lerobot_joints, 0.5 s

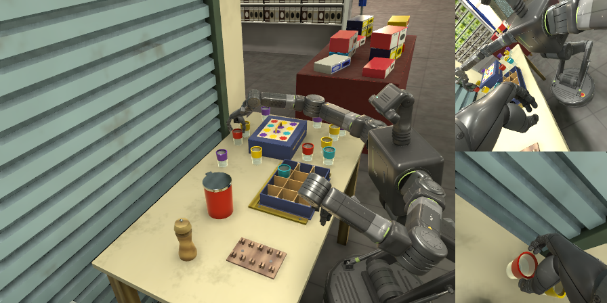R joints 109 52 -92 47 75 -66 27, 663 -549 91, 0 0 -100, 87 -49 0, 63, tips 15 8 124, 24 86 125, 6 86 125, -10 40 66, -21 39 59. L joints 118 62 -84 89 139 -108 -74, 402 296 192, 0 0 -100, 47 88 0, 10, tips 14 -35 124, 24 -59 125, 6 -59 125, -10 -40 66, -22 -39 60. Torso joints 195. Base. Camera 658 1107 970, 4 -85 -52, -100 1 -8
{"right_j1.pos": 109.1, "right_j2.pos": 51.8, "right_j3.pos": -92.1, "right_j4.pos": 47.4, "right_j5.pos": 74.6, "right_j6.pos": -65.5, "right_j7.pos": 27.3, "right_grip.pos": 65, "right_thumb_x.pos": 14.8, "right_thumb_y.pos": 8.1, "right_thumb_z.pos": 124.2, "right_index_x.pos": 23.9, "right_index_y.pos": 85.7, "right_index_z.pos": 125.2, "right_middle_x.pos": 6.1, "right_middle_y.pos": 85.9, "right_middle_z.pos": 125.0, "right_ring_x.pos": -10.2, "right_ring_y.pos": 40.2, "right_ring_z.pos": 65.7, "right_little_x.pos": -21.1, "right_little_y.pos": 39.3, "right_little_z.pos": 59.1, "left_j1.pos": 118.5, "left_j2.pos": 61.6, "left_j3.pos": -83.5, "left_j4.pos": 88.8, "left_j5.pos": 139.1, "left_j6.pos": -107.8, "left_j7.pos": -73.7, "left_grip.pos": 10, "left_thumb_x.pos": 14.4, "left_thumb_y.pos": -34.7, "left_thumb_z.pos": 124.4, "left_index_x.pos": 23.9, "left_index_y.pos": -59.5, "left_index_z.pos": 125.5, "left_middle_x.pos": 6.0, "left_middle_y.pos": -59.1, "left_middle_z.pos": 124.9, "left_ring_x.pos": -10.0, "left_ring_y.pos": -39.9, "left_ring_z.pos": 65.8, "left_little_x.pos": -21.5, "left_little_y.pos": -39.0, "left_little_z.pos": 59.6, "t1.pos": 195.1, "forward.pos": 0.0, "left.pos": 0.0, "turn_left.pos": 0.0}

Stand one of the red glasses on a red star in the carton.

{"right_j1.pos": 107.8, "right_j2.pos": 52.3, "right_j3.pos": -92.0, "right_j4.pos": 48.3, "right_j5.pos": 74.3, "right_j6.pos": -64.4, "right_j7.pos": 28.1, "right_grip.pos": 38, "right_thumb_x.pos": 14.8, "right_thumb_y.pos": 13.5, "right_thumb_z.pos": 124.2, "right_index_x.pos": 24.0, "right_index_y.pos": 78.8, "right_index_z.pos": 125.3, "right_middle_x.pos": 6.0, "right_middle_y.pos": 79.2, "right_middle_z.pos": 125.0, "right_ring_x.pos": -10.3, "right_ring_y.pos": 40.1, "right_ring_z.pos": 65.7, "right_little_x.pos": -21.5, "right_little_y.pos": 39.3, "right_little_z.pos": 58.5, "left_j1.pos": 118.5, "left_j2.pos": 61.6, "left_j3.pos": -83.5, "left_j4.pos": 88.8, "left_j5.pos": 139.1, "left_j6.pos": -107.8, "left_j7.pos": -73.7, "left_grip.pos": 10, "left_thumb_x.pos": 14.5, "left_thumb_y.pos": -34.5, "left_thumb_z.pos": 124.4, "left_index_x.pos": 23.9, "left_index_y.pos": -59.6, "left_index_z.pos": 125.4, "left_middle_x.pos": 6.0, "left_middle_y.pos": -59.1, "left_middle_z.pos": 124.9, "left_ring_x.pos": -10.0, "left_ring_y.pos": -39.9, "left_ring_z.pos": 65.9, "left_little_x.pos": -21.4, "left_little_y.pos": -39.0, "left_little_z.pos": 59.6, "t1.pos": 195.1, "forward.pos": 0.0, "left.pos": 0.1, "turn_left.pos": 0.0}
